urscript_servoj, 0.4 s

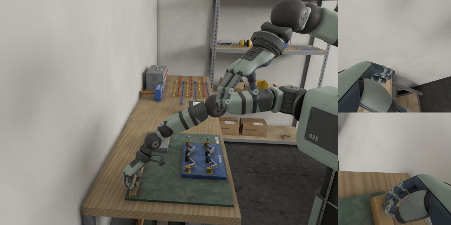R joints 91 21 -10 37 -23 -16 -8, 681 -385 911, 0 0 -100, 100 8 0, 4, tips 13 32 104, 20 49 105, 5 48 105, -8 34 52. L joints 157 -9 28 55 43 -60 -17, 567 58 1415, 0 0 -100, -100 0 0, 81, tips 13 10 103, 18 -89 104, 3 -89 105, -11 -90 102. Torso joints 827. Base. Camera 951 507 1613, -40 -84 -38, -90 43 2
servoj([1.5948, 0.3579, -0.1659, 0.6499, -0.4088, -0.2841, -0.1473]) # right
rq_move(242) # right
set_thumb([0.013, 0.032, 0.104]) # right
set_index([0.020, 0.049, 0.105]) # right
set_middle([0.005, 0.048, 0.105]) # right
set_ring([-0.008, 0.034, 0.052]) # right
servoj([2.7370, -0.1548, 0.4882, 0.9525, 0.7437, -1.0437, -0.2899]) # left
rq_move(0) # left
set_thumb([0.013, 0.010, 0.103]) # left
set_index([0.018, -0.089, 0.104]) # left
set_middle([0.003, -0.089, 0.105]) # left
set_ring([-0.011, -0.090, 0.102]) # left
set_torso([0.827])
set_base([0.000, 0.000, 0.0000])

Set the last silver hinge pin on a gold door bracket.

servoj([1.7134, 0.3498, -0.2148, 0.8093, -0.4243, -0.2403, -0.1694]) # right
rq_move(255) # right
set_thumb([0.014, 0.041, 0.100]) # right
set_index([0.019, 0.044, 0.103]) # right
set_middle([0.005, 0.044, 0.103]) # right
set_ring([-0.008, 0.034, 0.049]) # right
servoj([2.7379, -0.1544, 0.4888, 0.9539, 0.7441, -1.0432, -0.2899]) # left
set_base([0.000, 0.000, 0.0005])
